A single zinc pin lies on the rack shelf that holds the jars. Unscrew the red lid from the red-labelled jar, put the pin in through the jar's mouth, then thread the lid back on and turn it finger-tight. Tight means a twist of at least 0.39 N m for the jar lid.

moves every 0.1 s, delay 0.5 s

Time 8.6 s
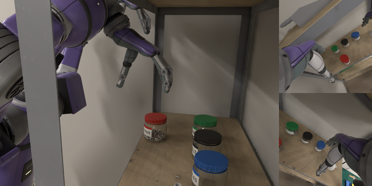C515 R502531391500600500598500478096t515488623i521606624m504606625r487607622e449510332 L491498473500600500402500521096t515512623i521394624m504394625r487393622e431503515

hold
R500505509502502499500 L499509498500504500500
R501512523505504499500 L498522495500510500500
R505520538508507498500 L497536493500517500500
R510525548510509497500 L497547491500522500500
R513529550513510495500 L497552489500524500500
R514533549517511493500 L497554487499525501500
R511535543521512490500 L499553486499525501500
R507538537526512487500e514514505 L503553486500525501500
R500540530529512484500 L511552485500524500500
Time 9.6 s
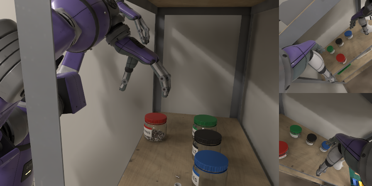C515 R504538406503599510595500469096t515488623i521606624m504606625r487607622e454510340 L490512470501600501410500543096t515512623i521394624m504394625r487393622e434513524

R493539522530512482500 L518550483499523500500
R489537516529511481500 L525545483499520501500
R488534512528510481500 L531537484500517500500
R489530510525509481500 L533530486500514500500
R490527510522508482500 L531525488500511500500
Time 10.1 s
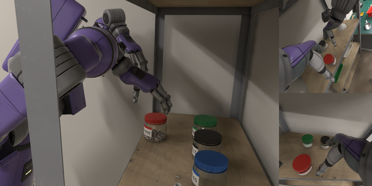C515 R509557430528584546586499449096t515488623i521606624m504606625r487607622e463517346 L491541462500600501439500579096t515512623i521394624m504394625r487393622e443532533

R491523509519507484500e518526536 L528521490500509500500
R492520508515506487500e514526533 L524517491499508499500e511496493
R495513505510504491500e510523521 L515511493499505499500e512498493
R498505502 L507504497
hold
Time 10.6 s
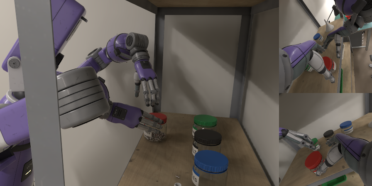C515 R505573437560541569575499434096t515488623i521606624m504606625r487607622e474531355 L506560454499600501466499594096t515512623i521394624m504394625r487393622e453531530

R500501500500500500500
hold
hold
R506503506e503509500 L500506500
R515508514e506522502 L500516500
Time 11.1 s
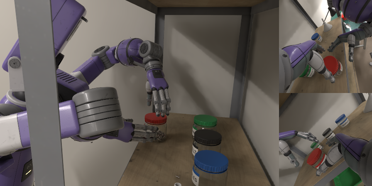C515 R502578440569521570571500430096t515488623i521606624m504606625r487607622e478540365 L513565451500600500473500596096t515512623i521394624m504394625r487393622e458530526

R521512520e506523507 L501521501
R521511521e503511513 L501518501
R518509518e501504514 L500511500
R514508514e500501513 L500504500
R509505509 L500501500
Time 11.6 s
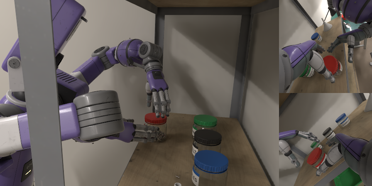C515 R505580443569521570571500430096t515488623i521606624m504606625r487607622e480544366 L513569451500600500473500596096t515512623i521394624m504394625r487393622e458531527

hold
hold
hold
Lm500501500r500501500
Rt500506501i500494501m500494500r500494500 Lt500494501i500506501m500506500r500506500
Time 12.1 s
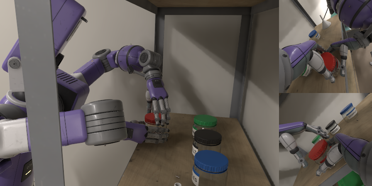C515 R514584451569521570571500430096t515488623i521606624m504606625r487607622e480548372 L514574451500600500473500596096t515512623i521394624m504394625r487393622e458533528

R500501500t500511501i500489501m500488500r500488500 Lt500489501i500511501m500512500r500512500
Rt500511501i500488501m500488500r500488500 Lt500488501i500512501m500512500r500512500
R500500500t500508500i500490500m500489500r500489500 Lt500487500i500512500m500512500r500512500
Rt500508502i500497501m500501500r500498500 Lt500494501i500502500m500501500r500506500
Rt501522502i500492502m500499500 Lt500482501i500508501m500504500r500504500
Rt502538499i499484502m500494500r500501500 Lt501467498i499516501m500508500
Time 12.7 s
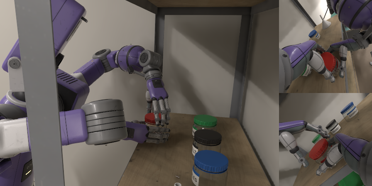C515 R514585451569521570571500430096t515491624i521602625m504603625r488603622e480548372 L514574451500600500473500596096t515509624i521398625m504397625r488397622e458533528

Rt502537497i499479501m500490500r500493500 Lt503460494i499522499m500512499
Rt502536496i499475500m500487500 Li499523499m500513499r500501500
Rt502535496 Li499524499m501514499r500506500
Rr501492501
Ri500477500 Lt502463494r500506500
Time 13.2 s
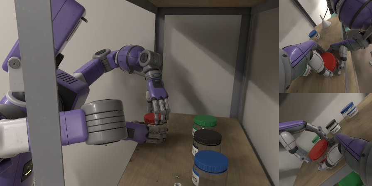C515 R514585451569521570571500430078t515503626i521596626m504596625r487595621e480548372 L514574451500600500473500596073t515496625i521409626m504407625r488410622e458533528

hold
L500500500500495500500
L500500499500486500500
L500500499500473500500
L501500500500461500500t506462495i499521499
L501500500501453500500t511462495
L501500500501451500500t514462495m498513499
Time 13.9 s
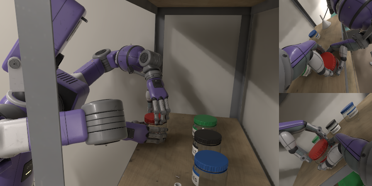C515 R514585451569521570571500430076t515503625i521594626m504595626r488593622e480548372 L514574451500600500472500596071t516495625i521410626m504408626r487413622e458533528

L501500499500448500500
L501500499500448500500i497521499r501502500
L500500499501449500500t505463495r501499500e504454457
L500500500501449500500t503464495e519472460
L501500500500450500500e532489466
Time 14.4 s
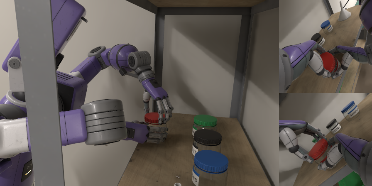C515 R514585452567521571572500431076t515503625i521593626m504594626r488593622e480548372 L514574451500600500422500562071t511495625i523411626m505408625r487413622e451524526

L501500500500450500500t500466495m500512499r501503500e539499468
L501500500500453500500e540507472
L500500500500456501500e533507473
L500500500500464501500t499466495r501501500
Rt501537496i499479500m500491499r500494500 L499500500501472501500e511497478
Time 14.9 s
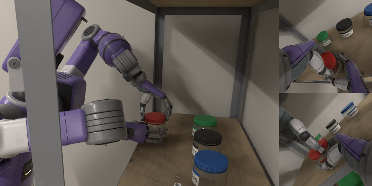C515 R514585452568521570572500430076t515502625i521593626m504594626r488593622e480548372 L514574451500600500404500473071t519495625i521409626m504408625r487413622e457506507

L499500500500482500500
L499500501500493500500t498466495i499521499m501512499r501503500
L499500501
hold
Lt497468496i498520499m500511499r500502500
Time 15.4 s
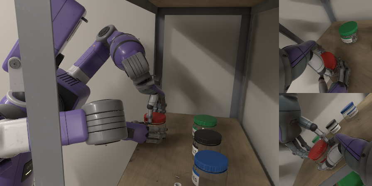C515 R514585452568521570571500430076t515502625i521593626m504594626r488593622e480548372 L515573451500600500451500413071t518495625i521409626m503408625r487413622e471507493

Lt498485500i499510501m500505500r500501500
Lt501500500i500500501m500500501r500499500
Lt500501500i500499500m500499500
Lt500501500i500499500m500499500r500498500
Lt499502500i500499500m500498500r500497500
Lt500503500i500497500m500497500r500496500
Lt498511499i499490499m500491500r500487500
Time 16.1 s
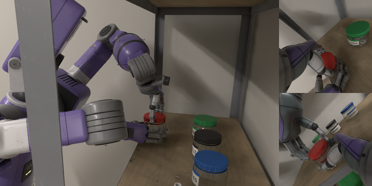C515 R514585451569521570571500430076t515502625i521593626m504594625r487593622e480548372 L515573451500600500461500408073t518496625i521409626m504408626r487413622e472507492

Lt498509499i499491499m500493499r500489500
Lt498506499i499496499r500491500
Lt498502500i500501500
hold
hold
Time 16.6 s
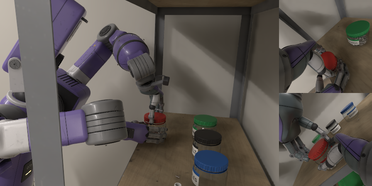C515 R514585451569521570571500430076t515502625i521593626m504594625r487593622e480548372 L514573451500600500461500408084t518502625i522402626m504402626r488406622e472507492

L500500500500509500500
L500500499500524500500
L499500499500538500500
L499500499500546500500
L499500500499550500500e486529549
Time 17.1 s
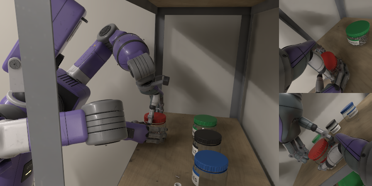C515 R514585451569521570571500430076t515502625i521593626m504594625r487593622e480548372 L515573451500600500461500408096t515509624i521398625m504398625r487398622e472507492

Rt503537497 L499500500499552501500
L498500500500552500500
L498500500500551500500
L499500500499552500500
L499500501499553500500e491541524
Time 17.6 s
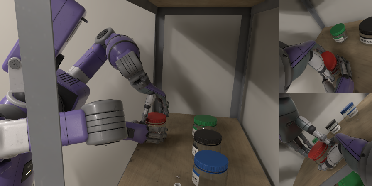C515 R514585451569521570571500430076t515502625i521593626m504594625r487593622e480548372 L514573450500600500411500455095t515509624i521398625m504398625r487398622e465514509

L499500502499552500500
L500501502500551501500
L500500501500546501500
L500500500499538500500
L500500500499525500500
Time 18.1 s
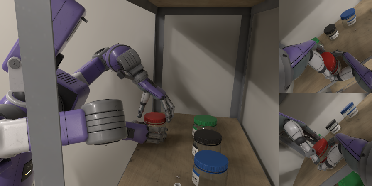C515 R514585451569521570571500430076t515502625i521593626m504594625r487593622e480548372 L513573450500600501413500550095t515508624i521398625m504398625r487398622e458536529

L500500500500512500500
hold
L500500500500500501500
hold
Lt500499500i500501500m500501500r500499500
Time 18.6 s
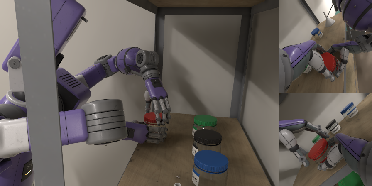C515 R514585452569521570571500430076t515502625i521593626m504594625r487593622e480548372 L513573451500600500471500596095t515508624i521398625m504398625r487398622e461540529

Lt500494500i500507500m500507500r500505500
Lt500489500i500512500m500512500r500511500
Lt500488500i500512500m500513500
Lt500496500i500502500m500502500r500508499
Rt501537497r500493500 Lt500483500i499508500m500504500r500506500
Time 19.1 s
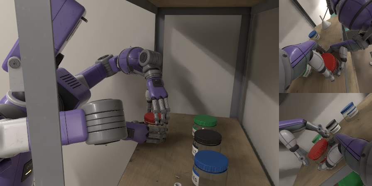C515 R514585451569521570571500430076t515502625i521593626m504594625r487593622e480548372 L513573451500600500473500596095t515508624i521399625m504398625r487397622e461539529

Lt501469498i499516500m500508500
Lt502461495i499521499m500512499
L500500500r500501500
Li499522499m500514499r500504500
Lt502466496i499520499m500513499
